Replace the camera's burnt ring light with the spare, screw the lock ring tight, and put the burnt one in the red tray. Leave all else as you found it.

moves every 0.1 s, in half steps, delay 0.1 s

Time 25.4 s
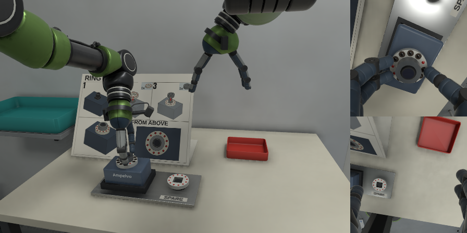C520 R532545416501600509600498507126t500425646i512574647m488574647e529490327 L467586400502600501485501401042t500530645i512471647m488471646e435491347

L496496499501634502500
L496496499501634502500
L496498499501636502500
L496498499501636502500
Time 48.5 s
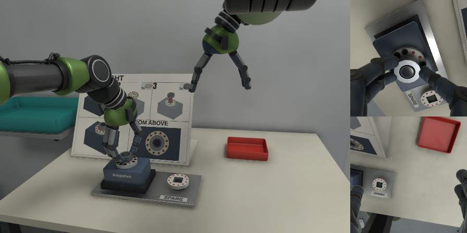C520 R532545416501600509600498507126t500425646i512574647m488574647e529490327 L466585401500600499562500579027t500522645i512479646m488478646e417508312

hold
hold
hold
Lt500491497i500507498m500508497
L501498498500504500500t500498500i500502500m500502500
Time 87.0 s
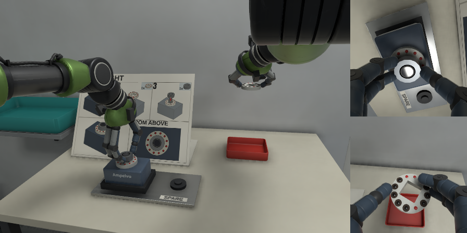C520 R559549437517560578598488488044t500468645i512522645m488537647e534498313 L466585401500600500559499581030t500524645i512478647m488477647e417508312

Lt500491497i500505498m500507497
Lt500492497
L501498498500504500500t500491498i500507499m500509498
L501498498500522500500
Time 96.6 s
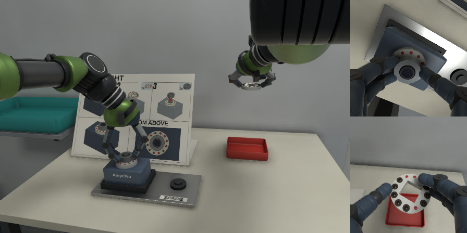C520 R559549437517560578598488487044t500468645i512522645m488537647e534498313 L467586400499600501600501506027t500522644i512478646m488478646e418507320

L499498498498634499500
L498498499498634499500
L498498499498634501500
L497498497498636501500
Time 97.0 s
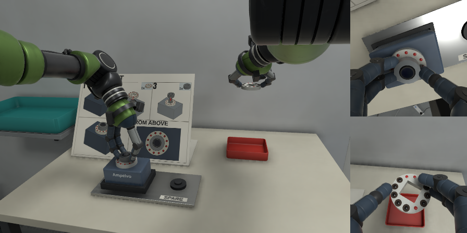C520 R559549438517560578598488487044t500468645i512522645m488537647e534498313 L467586400501600501564501423027t500522644i512478646m488479646e425499338

L497496497498636501500
L497498497498634501500
L496498499499634502500
L498496499499634502500
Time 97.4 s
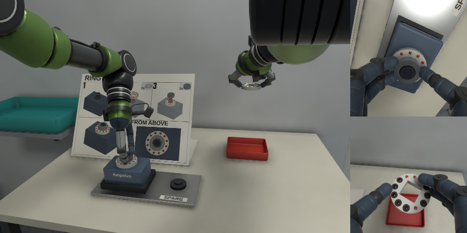C520 R559549438517560578598488488044t500468645i512522645m488537647e534498313 L466586400502600501487501401027t500522644i512478646m488479646e434492347

L498496499499636504500
L498498499501636504500
L498498499501634502500
L498498499501634502500
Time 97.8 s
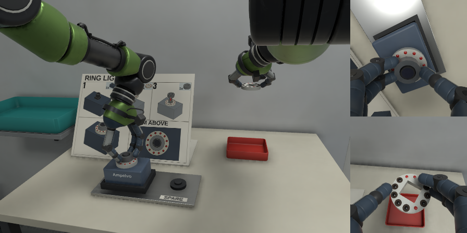C520 R559549438517560578598488488044t500468645i512522645m488537647e534499313 L466586400501600499424501435027t500522644i512478646m488479646e438490347

L498498499501634502500
L498498499503636503500
L498498499504636501500
L498498499504636501500
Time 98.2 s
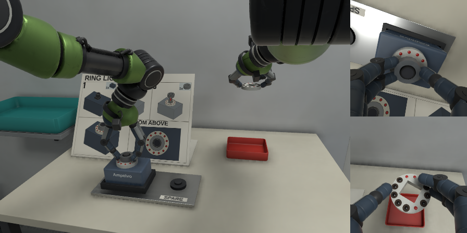C520 R559549438517560578598488488044t500468645i512522645m488537647e534499313 L466586400501600499401501512027t500522644i512478646m488479646e437497335

L498498499504636501500
L500498500504634501500
L500498500502634501500
L499498498502634499500
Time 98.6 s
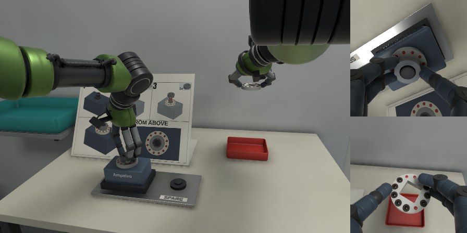C520 R559549438517560578598488488044t500468645i512522645m488537647e534498313 L466586401500600498451502587027t500522644i512478646m488479646e426506319

L499498498502628499500
L499498498505618497500
L500498500504600499500
L500498500504564499500
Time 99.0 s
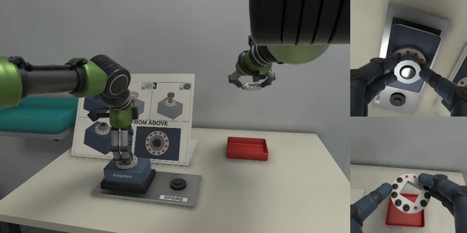C520 R559549438517560578598488488044t500468645i512522645m488537647e534498313 L466586401499600499522501598027t500522644i512478647m488479646e419508313

L498498499502530499500
hold
hold
hold
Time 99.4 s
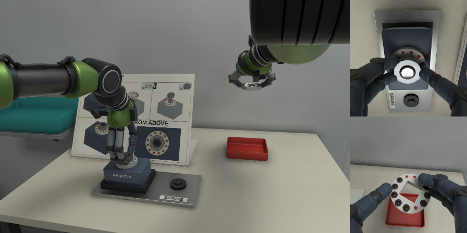C520 R559549438517560578598488488044t500468645i512522645m488537647e534498313 L466586401499600500534501594027t500522644i512478647m488479646e418508312

Lt500490497i500508497m500507498
L498498499501496498500t500497499i500502499m500502499
L498498499501478498500t500501500i500499500m500499500
R499498498 L498498499500456500500t500502500i500498500m500498500
L499498498500428500500t500503500i500497500m500497500
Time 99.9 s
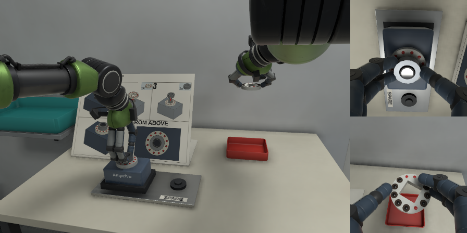C520 R559549438517560578598488488044t500468645i512522645m488537647e534498313 L466586401500600500523500597031t500524645i512476647m488477646e418508312

L499498498500404500500t500504500i500495500m500495500
L498498499502386501500t500506500i500495500m500495500
L498498501501374502500t500505501
L498498499501368502500t500503501
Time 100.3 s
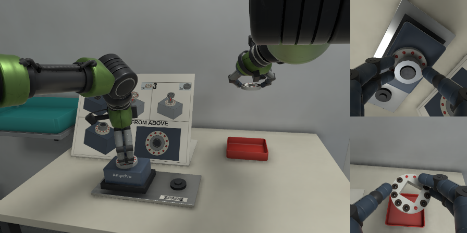C520 R559549438517560578598488488044t500468645i512522645m488537647e534498313 L466586401500600499459501591041t500530645i512471647m488472646e424506317

L498498499499366502500m500499500
L499498498499366502500
L499496498499366502500
L499496496499366502500
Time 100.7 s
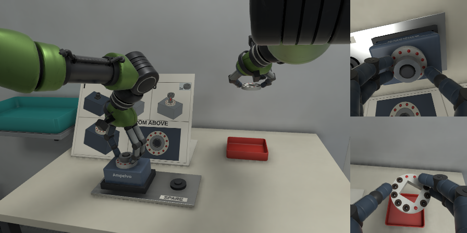C520 R559549438517560578598488487044t500468645i512522645m488537647e534498313 L466586401500600500405500532043t500531646i512471646m488471646e434501330

L499498496498366499500
L497498495498366499500
L497498495496366499500
L497496495496366499500
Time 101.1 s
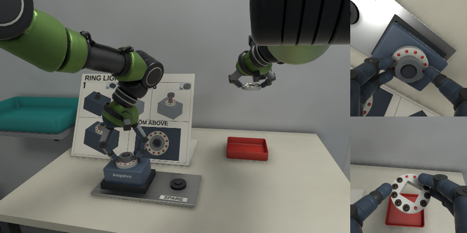C520 R559549438517560578598488488044t500468645i512522645m488537647e534499313 L466586401500600501413501451043t500531646i512471646m488471646e439493343

L499496496499366498500
L499496496499364498500
L499496496499364498500
L499498496499366498500
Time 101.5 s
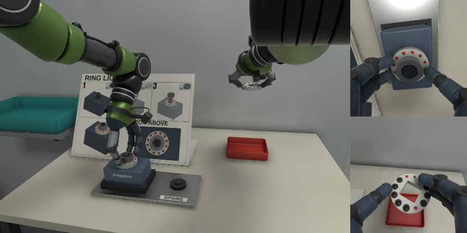C520 R559549438517560578598488488044t500468645i512522645m488537647e534499312 L466586401499600501467501406043t500531646i512471646m488471646e437490348

L499498496499366498500
L501498496499366496500
L501498498501366496500
L501498498501366496500
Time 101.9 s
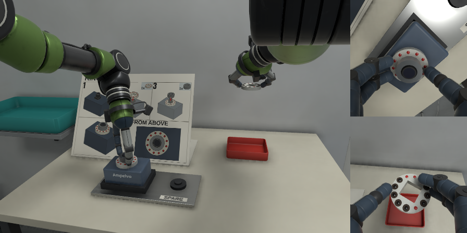C520 R559549438517560578598488488044t500468645i512522645m488537647e534499312 L466586400499600500556501417043t500531646i512471646m488471646e427498340

L501498498501366496500
L501498498501364496500
L501498498503364497500
L501498498502364499500
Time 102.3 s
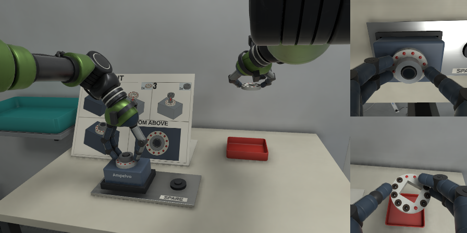C520 R559549438517560578598488488044t500468645i512522645m488537647e534499313 L466586400499600499599501486043t500531646i512471646m488471646e420505326

L500498500502366499500
L499498502504374499500
L500498500504384499500
L502498501504400499500
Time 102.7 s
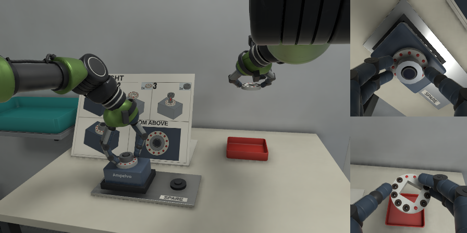C520 R559549438517560578598488488044t500468645i512522645m488537647e534498313 L466586400499600498580502561043t500531646i512471646m488471646e417508315

L502496501505436497500
L502498501504470499500
hold
hold
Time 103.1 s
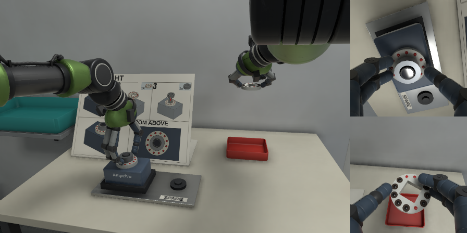C520 R559549438517560578598488488044t500468645i512522645m488537647e534498313 L466586401500600500559500581043t500531646i512471646m488471646e417508312

hold
L499496498t500495500i500505500m500505500
L501494498501500498500t500491500i500508500m500508500
Lt500495499i500503500m500503500
Lt500497500i500502500m500502500
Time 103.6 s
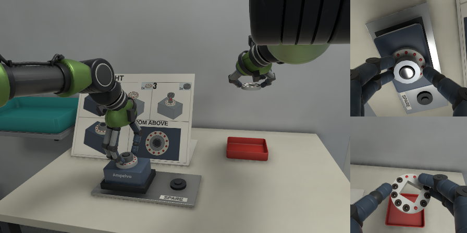C520 R559549438517560578598488488044t500468645i512522645m488537647e534498313 L466586401500600500559500581036t500527646i512474647m488474646e417508312

L499498498t500495500i500505500m500499500
L499498498500502500500t500496500i500505500
Lt500496500i500501500
L499500498500504500500t500496498i500503499m500505499
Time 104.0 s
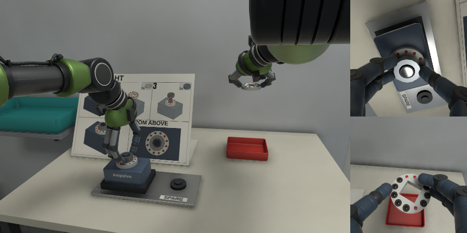C520 R559549438517560578598488488044t500468645i512522645m488537647e534498313 L467585401500600500560500580030t500523646i512477647m488474647e417508312

L499500498500520500500t500491497i500507498m500509498
L499500498500542500500t500487495i500511496m500512497
L499500498500572500500t500490496i500509497m500508498
L499498498500596500500t500491497i500507498m500507498
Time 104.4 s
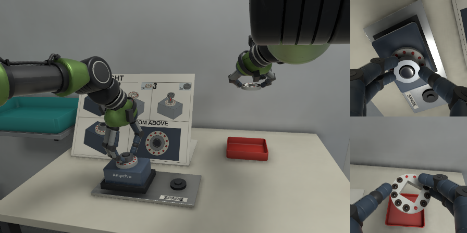C520 R559549438517560578598488488044t500468645i512522645m488537647e534498313 L467586401500600500576500565027t500522645i512479646m488477646e417508313

L499498498500616500500t500489496i500507498m500508498
L499498498501626498500t500487496i500508498m500509498
L499498498499632498500t500486495i500509497m500510497
L499498498498634499500i500510497
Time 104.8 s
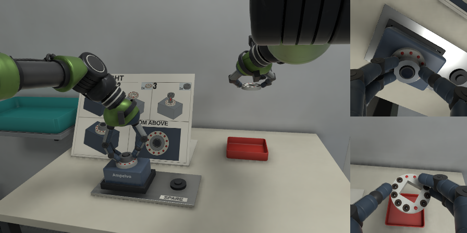C520 R559549438517560578598488488044t500468645i512522645m488537647e534498313 L467586400500600501600500496027t500522645i512479646m488477646e419506323

L499498498498636499500
L497498497498636499500
L497498497498634499500
L496498499498634501500
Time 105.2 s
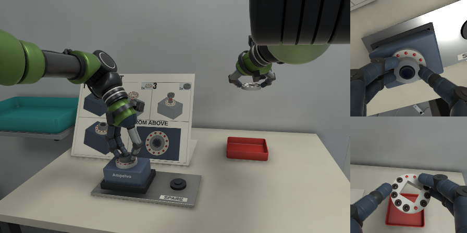C520 R559549437517560578598488487044t500468645i512522645m488537647e534498313 L467586400501600501564500423026t500522645i512479646m488477646e425499338

L496498499498634501500
L496498499499634502500
L496498499499634502500
L496498499499634504500
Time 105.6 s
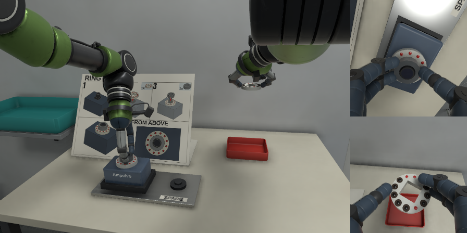C520 R559549438517560578598488487044t500468645i512522645m488537647e534498313 L466586400501600500487500401026t500522645i512479646m488477646e434491347

L496498499499636504500
L498498501501636502500
L498498501501636502500
L498498501501634502500
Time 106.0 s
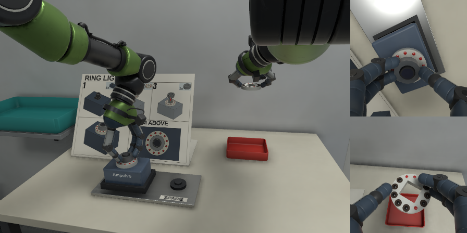C520 R559549438517560578598488488044t500468645i512522645m488537647e534499313 L466586400501600499418500443027t500522645i512479646m488477646e439491345

L498498501501634502500
L499498502504634501500
L499498502504636501500
L499498502504636501500
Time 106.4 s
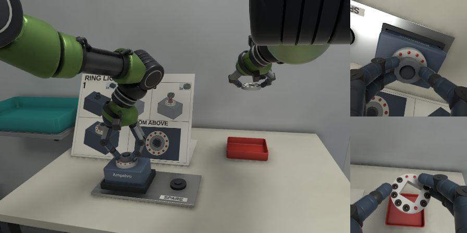C520 R559549438517560578598488488044t500468645i512522645m488537647e534498313 L466586400500600499402501521027t500522645i512479646m488477646e435499332

L499498502504636501500
L500498500504636501500
L500498500502634499500
L500498500502634499500
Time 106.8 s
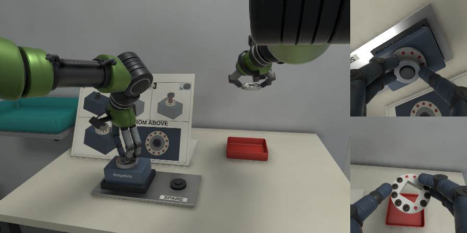C520 R559549438517560578598488488044t500468645i512522645m488537647e534498313 L466586401500600499442501582027t500522645i512479646m488477646e428505322

L501498498502626499500
L501498498502616499500
L501498498502600499500
L500498500502564499500
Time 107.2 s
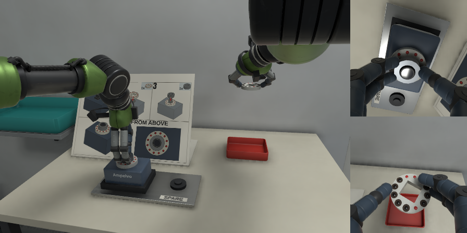C520 R559549438517560578598488488044t500468645i512522645m488537647e534498313 L466586401499600499522501598027t500522645i512479646m488477646e419508312

L500498500502530499500
Lt500488497i500507498m500508498
Lt500491497i500505498m500506498
Li500506498
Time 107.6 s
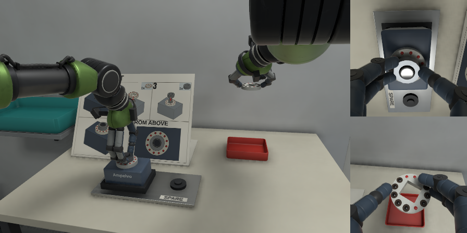C520 R559549438517560578598488488044t500468645i512522645m488537647e534498313 L466586401500600500534500594027t500521645i512478646m488476646e418508312

L499498498t500494498i500505499m500505499
Lt500498500i500502500m500502500
L499498498500494500500t500501500i500499500m500499500
L499498498500476500500t500502500i500498500m500498500
L499500498500454500500t500503500i500497500m500497500
L499500498500424500500t500505500i500495500m500496500
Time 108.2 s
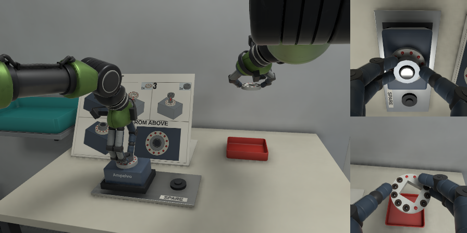C520 R559549438517560578598488488044t500468645i512522645m488537647e534498313 L466586401500600500526500596031t500524645i512477646m488474646e418508312

L499498498500402500500t500506500i500495500m500496500
L498498499502384501500i500496500m500498500
L498498499502374501500
L498498499502368501500
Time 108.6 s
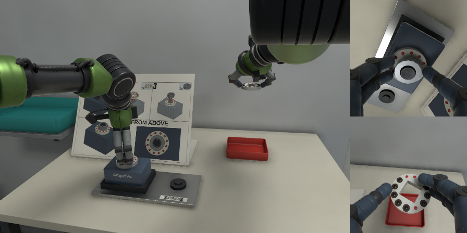C520 R559549438517560578598488487044t500468645i512522645m488537647e534498313 L466586400500600499476501597041t500529645i512472646m488471646e422507315

L498496499501366502500i500499500
L498496499499366502500
L499496498498366501500
L499498498498366499500
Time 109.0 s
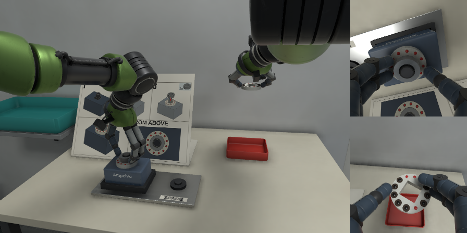C520 R559549438517560578598488487044t500468645i512522645m488537647e534498313 L466586401500600501408500539042t500530645i512471646m488471646e434501330

L497498495498366499500
L497496495498366499500
L497496495496366499500
L499496496496366499500
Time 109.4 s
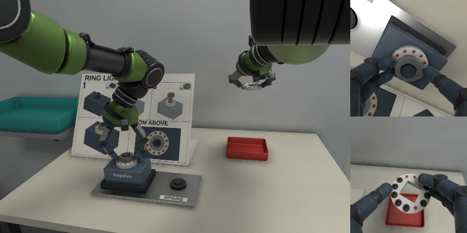C520 R559549438517560578598488488044t500468645i512522645m488537647e534499313 L466586401500600501409500459042t500530645i512471646m488471646e439493343

L499496496496364499500
L499496496498364499500
L499498496499366498500
L499498496499366498500
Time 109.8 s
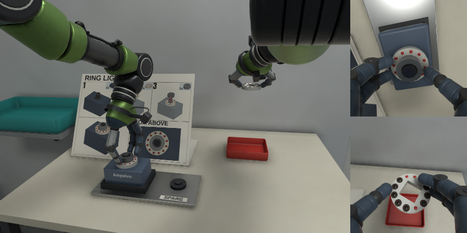C520 R559549438517560578598488488044t500468645i512522645m488537647e534499312 L466586401499600500470500405042t500530645i512471646m488471646e436490348

L499498496499366496500
L499498496501366496500
L499498498501366496500
L501498498501364496500
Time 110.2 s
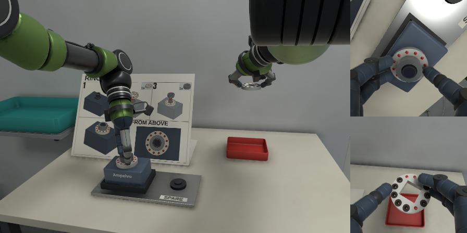C520 R559549438517560578598488488044t500468645i512522645m488537647e534499312 L466586400499600500549501413042t500530645i512471646m488471646e426498340

L501498498501364496500
L501498498501364496500
L500498500502366499500
L500498500502366499500
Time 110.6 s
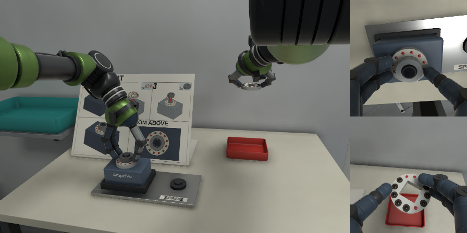C520 R559549438517560578598488488044t500468645i512522645m488537647e534498313 L466586400499600499598501478042t500530645i512471646m488471646e420505325

L500498500504366499500
L500496500505374497500
L502496501504388499500
L502496501504404499500
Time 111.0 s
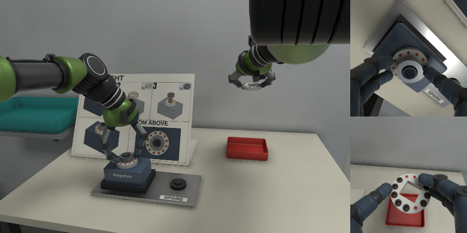C520 R559549438517560578598488488044t500468645i512522645m488537647e534498313 L466586400499600498583501555042t500530645i512471646m488471646e417508314

L502498501504438499500
hold
L500498500502492499500
hold
